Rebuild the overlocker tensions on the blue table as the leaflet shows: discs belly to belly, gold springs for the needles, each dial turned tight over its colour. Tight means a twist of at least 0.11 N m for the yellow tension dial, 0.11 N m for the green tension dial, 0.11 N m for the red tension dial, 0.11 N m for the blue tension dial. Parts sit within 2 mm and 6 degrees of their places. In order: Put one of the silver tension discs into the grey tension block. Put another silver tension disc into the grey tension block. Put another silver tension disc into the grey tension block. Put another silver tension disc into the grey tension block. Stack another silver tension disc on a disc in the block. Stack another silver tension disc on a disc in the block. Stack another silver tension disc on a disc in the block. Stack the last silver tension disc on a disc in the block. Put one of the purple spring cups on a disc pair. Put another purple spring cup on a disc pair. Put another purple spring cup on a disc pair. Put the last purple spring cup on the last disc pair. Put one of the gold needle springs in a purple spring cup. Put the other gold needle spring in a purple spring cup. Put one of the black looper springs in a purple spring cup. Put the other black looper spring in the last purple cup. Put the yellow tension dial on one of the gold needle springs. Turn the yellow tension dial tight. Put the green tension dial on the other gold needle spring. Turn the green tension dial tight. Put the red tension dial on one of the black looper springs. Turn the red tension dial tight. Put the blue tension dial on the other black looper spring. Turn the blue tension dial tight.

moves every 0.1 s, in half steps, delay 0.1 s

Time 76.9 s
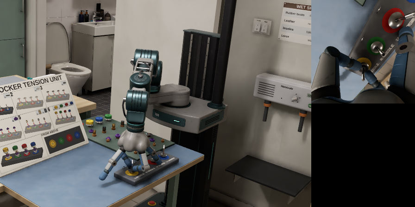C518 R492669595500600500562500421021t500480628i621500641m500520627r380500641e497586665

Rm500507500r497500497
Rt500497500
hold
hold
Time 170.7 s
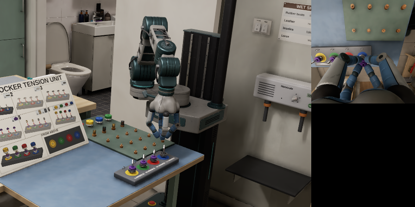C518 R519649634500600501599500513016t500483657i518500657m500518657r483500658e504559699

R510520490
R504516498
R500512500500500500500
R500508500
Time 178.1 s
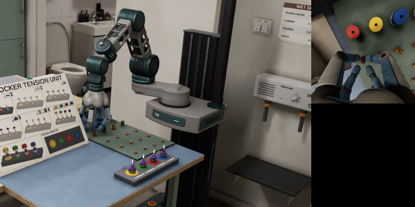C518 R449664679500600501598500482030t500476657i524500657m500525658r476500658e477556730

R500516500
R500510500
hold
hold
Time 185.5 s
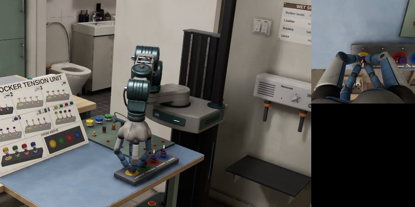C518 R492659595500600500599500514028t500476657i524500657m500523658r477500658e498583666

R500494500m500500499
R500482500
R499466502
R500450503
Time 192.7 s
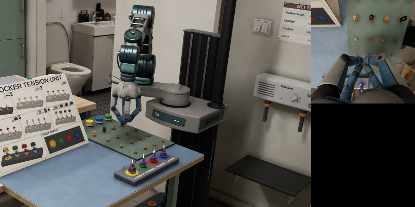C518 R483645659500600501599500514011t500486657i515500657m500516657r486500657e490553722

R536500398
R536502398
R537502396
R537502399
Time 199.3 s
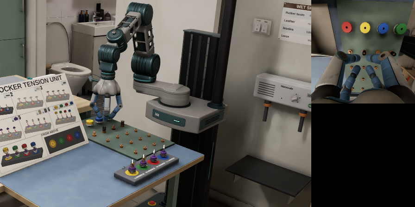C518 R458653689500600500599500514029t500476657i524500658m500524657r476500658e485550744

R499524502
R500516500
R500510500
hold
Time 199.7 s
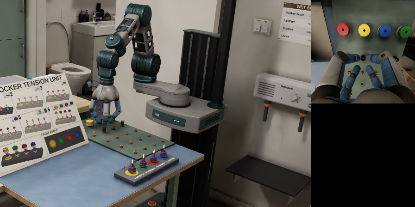C518 R458658690500600500599500514029t500476657i524500658m500524657r476500658e484551742

R500502500
hold
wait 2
R500508500
R500518500
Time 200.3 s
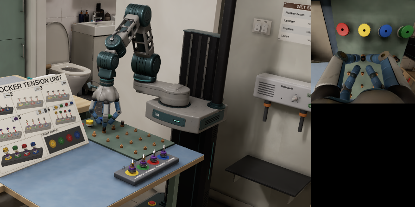C518 R458659690500600500599500514029t500476657i524500658m500524657r476500658e484551742

R500526500
R501528498
R500524500
R500518500
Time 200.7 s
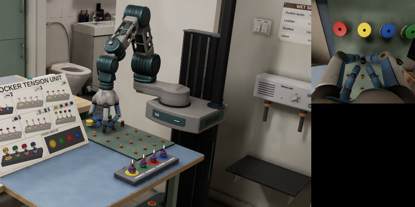C518 R458664690500600500599500514029t500476657i524500658m500524657r476500658e483553739

hold
hold
hold
Rt500504500i494500499m500496500r506500499
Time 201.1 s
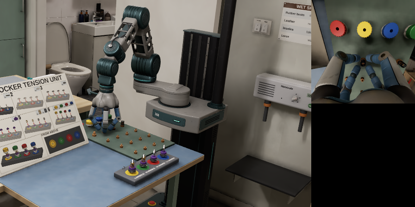C518 R458666690500600500599500514029t500476657i524500658m500524657r476500658e483553739

hold
Rt500505500i494500500m500496500r506500500
Rt500505500i495500500m500496500r505500500
Rt500505500i496500500m500496500r504500500
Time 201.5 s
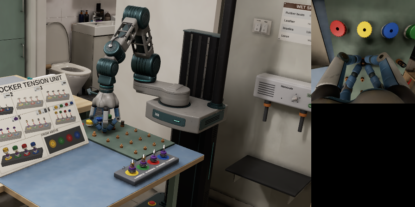C518 R458666690500600500599500514019t500482657i518500657m500520657r482500657e483553739

Rt500505500i495500500m500496500r505500500
Rt500505500i495500500m500496500r505500500
Rt500499500i501500500m500496500r500500499
Rt500502499i496500498m500498499r504500498
Rt500505497i491500495m500493496r509500495
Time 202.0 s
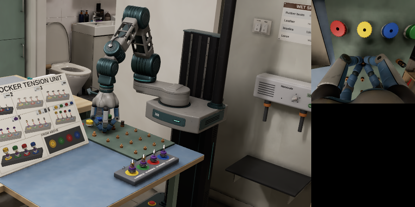C518 R458666690500600500599500514013t500484658i516500658m500516658r484500658e483553739

R500498500t500506497
R500490500
R500482500
R500476500
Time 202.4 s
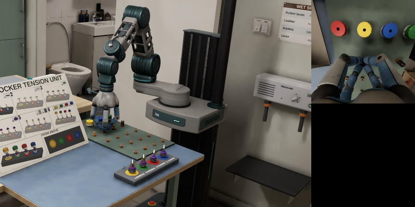C518 R458664690500600500599500514011t500486657i515500657m500516657r485500657e483552740

R501466498
R502450494
R512440482
R527436463
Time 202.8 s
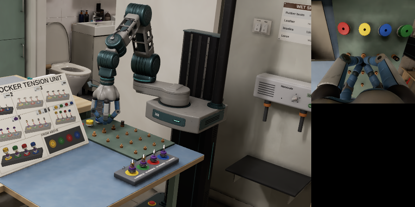C518 R459654688500600499599500514011t500486657i515500657m500516657r485500657e485550743

R541444443
R553460427e509506466
R562478416e506510448
R564490413e509512438
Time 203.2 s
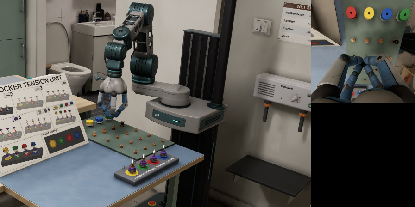C518 R470645675500600500599500514011t500486657i515500657m500516657r485500657e488550738

R566496412e508512432
R564500413e511518429
R563502412500500500500
R564502413
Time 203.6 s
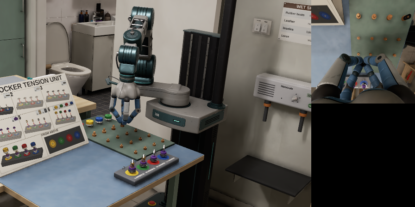C518 R483645656500600501599500514011t500486657i515500657m500516657r485500657e490553723

R564500413
R564500413
R564500413
R563502415
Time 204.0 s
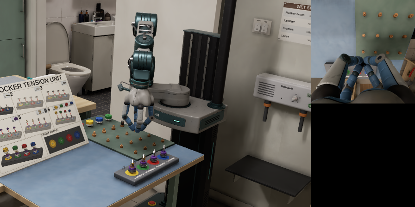C518 R497645638500600501599500514011t500486657i515500657m500516657r485500657e495558706

R559506419
R551508430e524532438
R541510443
R530514460
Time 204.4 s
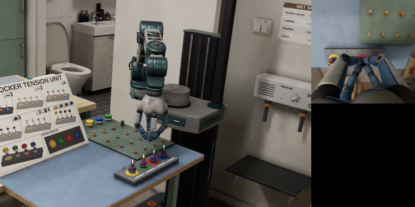C518 R508646624500600501599500514011t500486657i515500657m500516657r485500657e500564693

R520516472
R511516486
R504514495
R500512500
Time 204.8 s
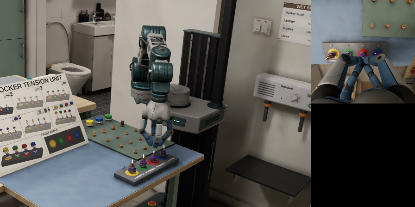C518 R511650620500600500599500514011t500486657i515500657m500516657r485500657e502566689

R500508500
hold
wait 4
R500500500500502500500
R500504500
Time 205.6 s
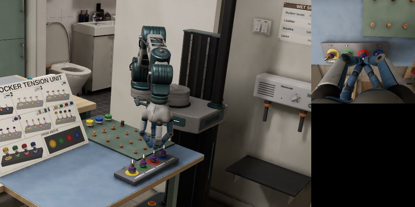C518 R511651620500600500599500514011t500486657i515500657m500516657r485500657e502566688

R500514500
R499526502
R499530502
R500530500
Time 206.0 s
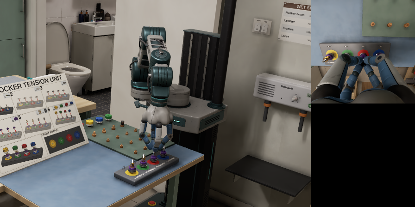C518 R511654620500600500599500513011t500486657i515500657m500516657r485500657e502568688

R500524500
R500518500
hold
R500502500
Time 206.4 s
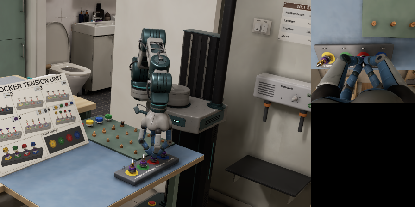C518 R511659620500600500599500513011t500486657i515500657m500516657r485500657e502569687

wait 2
Rt500502499i496500498m500497498r504500498
Rt500499500i501500500m500500501r501500500
Rt500498500i502500500m500502500r498500500
Rt500496500i504500500m500504500r496500500
Rt500492500i508500500m500509500r491500500
Rm500507500r492500500
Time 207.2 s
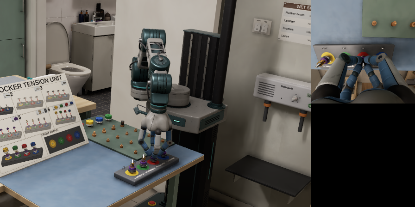C518 R511659620500600500599500513017t500482657i518500658m500519657r482500658e502569687

Rm500504500r495500500
hold
R500494500
R500482500
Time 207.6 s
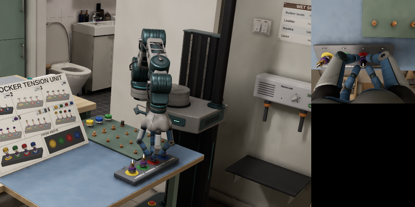C518 R511659620500600500599500513029t500476657i524500658m500524657r476500658e502569687

R499466502
R498450503
R492448519
R485456544
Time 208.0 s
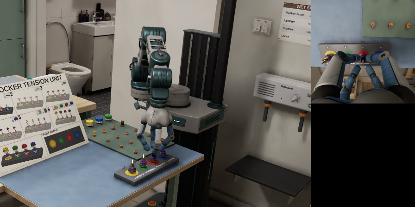C518 R511651620500600500599500513029t500476657i524500658m500524657r476500658e502565690

R475468572
R467478592
R463488604
R462494605
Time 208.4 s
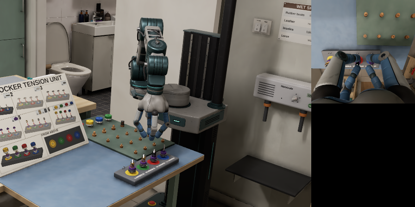C518 R505645636500600500599501513029t500476657i524500658m500524657r476500658e498557707

R462498605e484474597
R462500605e486476594
R462500608e491478595
R462500605
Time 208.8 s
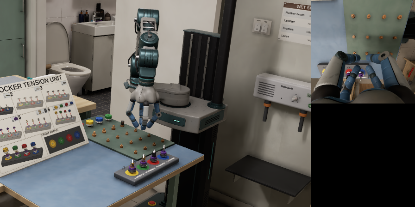C518 R497645658500600499599501513029t500476657i524500658m500524657r476500658e494551727

R462500605
R462500605
R462500605
R462500605
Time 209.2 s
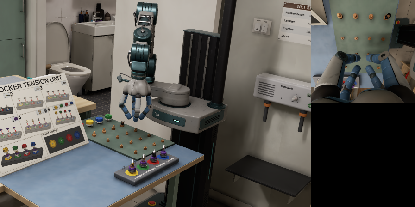C518 R488645680500600499599500514029t500476657i524500658m500524657r476500658e494547747

R462504605
R463510604
R467520596
R472532580
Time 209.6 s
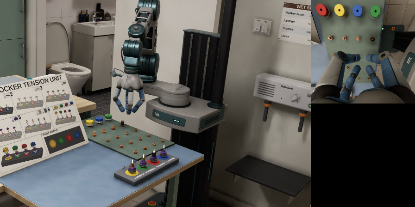C518 R480646702500600500599500514029t500476657i524500658m500524657r476500658e497545764

R479540558
R487542533
R495538516
R498530506
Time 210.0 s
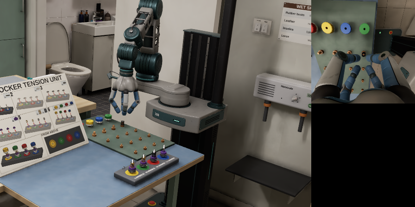C518 R476655712500600500599500514029t500476657i524500658m500524657r476500658e497545765

R499520502
R500512500
R501506498
hold
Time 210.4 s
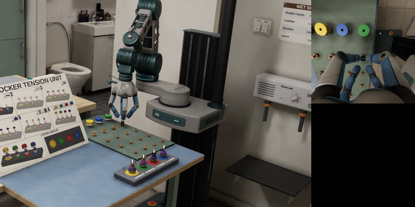C518 R476658713500600500599500513029t500476657i524500658m500524657r476500658e496545763

R500500500
hold
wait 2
R500510500
R500520500
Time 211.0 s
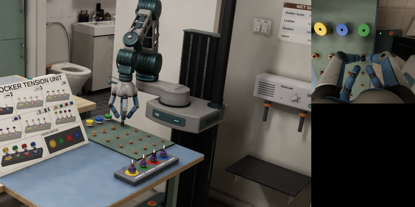C518 R476659713500600500599500513029t500476657i524500658m500524657r476500658e496545762

R500526500
R500528500
R500524500e497510485
R498516499e500510490
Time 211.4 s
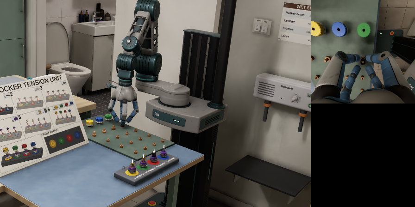C518 R476665713500600500599500513029t500476657i524500658m500524657r476500658e494547758

R500508500
hold
hold
hold
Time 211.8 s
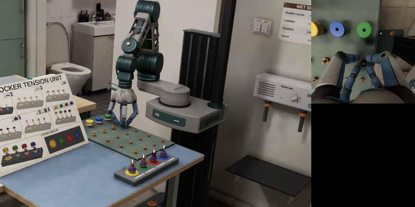C518 R476666713500600500599500513029t500476657i524500658m500524657r476500658e494547757

Rt500505500i494500500m500496500r505500500
hold
Rt500505500i494500500m500496500r505500500
Rt500505500i494500500m500496500r505500500
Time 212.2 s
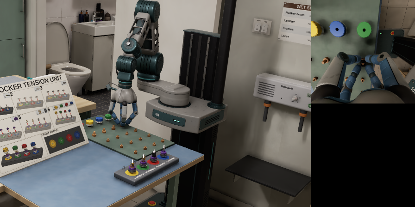C518 R476666713500600500599500513021t500481657i519500658m500521657r480500658e494547757

Rt500505500i494500500m500496500r505500500
Rt500505500i494500500m500496500r505500500
Rt500505500i494500499m500495500r506500500
Rt500500499i499500499m500495500r500500499
R500500500t500503498i494500497m500496498r506500497
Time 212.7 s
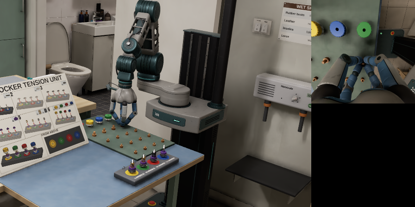C518 R476666713500600500599500513012t500486658i515500659m500517658r484500659e494547758

Rt500506496i489500494m500493495r510500494
Rt500506497i490500495r510500495
R500492500r509500496
R500484500t500505498m500494497
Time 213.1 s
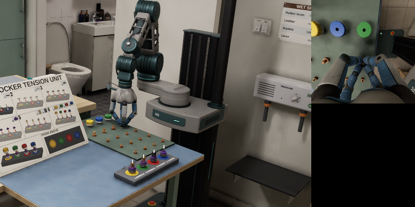C518 R476666713500600500599500513011t500486657i514500658m500516657r485500658e495547758

R500476500
R500472500
R502456494
R507442488
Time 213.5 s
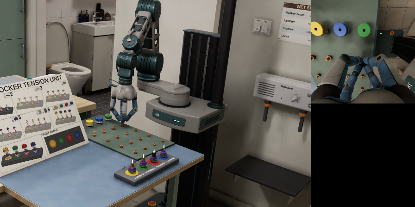C518 R476660713500600500599500513011t500486657i514500658m500516657r484500658e496546763

R519436467
R529440444
R540456422501500498500
R548472408
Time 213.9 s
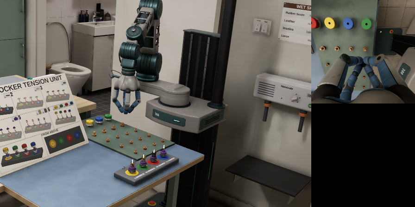C518 R481648704499600500599501513011t500486657i514500658m500516657r484500658e497545763

R553486402
R552494400
R552500400
R553502402e505520414
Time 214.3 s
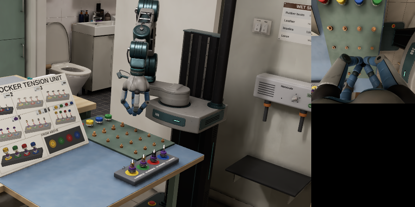C518 R492645684500600501599500513011t500486657i514500658m500516657r484500658e495547745

R553500402
R552500403
R552500400
R552502400
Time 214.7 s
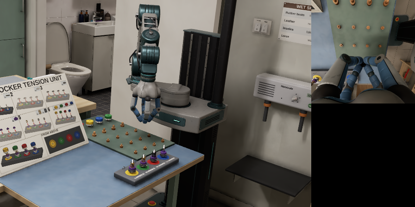C518 R503645664500600501599500513011t500486657i514500658m500516657r484500658e497551727

R552502403
R549504406
R546506414
R539508426
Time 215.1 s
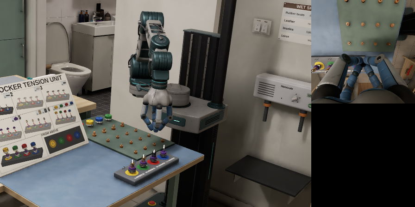C518 R514645644500600501599500513011t500486657i514500658m500516657r484500658e501557708

R529512444
R522516459e514524463
R514516476e509522479
R506516489e503512493
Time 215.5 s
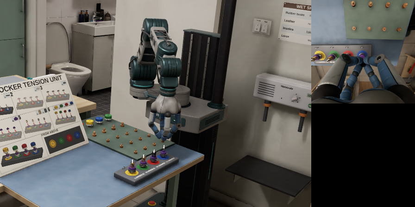C518 R520648633500600501599500513011t500486657i514500658m500516657r484500658e504562699

R500514497
R500510500
R500504500
hold
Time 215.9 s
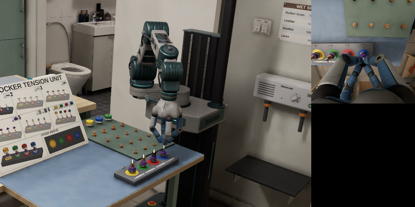C518 R520651632500600500599500513011t500486657i514500658m500516657r484500658e505563698

hold
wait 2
R500502503
R500508503
R500516503
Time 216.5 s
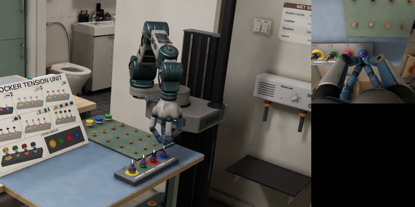C518 R520651632500600500599500513011t500486657i514500658m500516657r484500658e505563699

R500524500
R500530500
R500532500
R500524500
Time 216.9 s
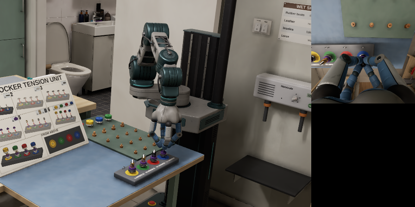C518 R520657632500600500599500513011t500486657i514500658m500516657r484500658e505565697

R500516500
R500508500
hold
hold
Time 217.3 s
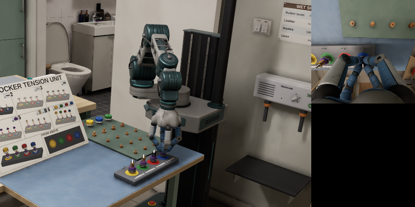C518 R520659632500600500599500513011t500486657i514500658m500516657r484500658e505565696

Rt500502499i495500498m500497499r505500498
Rt500501500i501500500m500499500r501500500
Rt500498500i502500500m500502500r498500500
Rt500496500i504500500m500504500r496500500
Rt500489499i512500499m500511499r489500499
Rt500485500i515500499m500514500r486500499
Rt500489500i511500499m500509500r490500499
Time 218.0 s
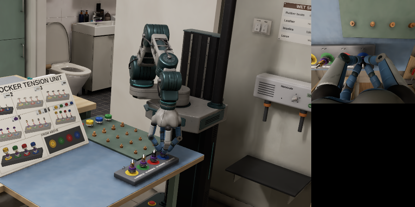C518 R520659632500600500599500513025t500479657i522500658m500523657r478500658e505565697

Rm500504501r495500500
Ri501500500
hold
R500494500
R500482500
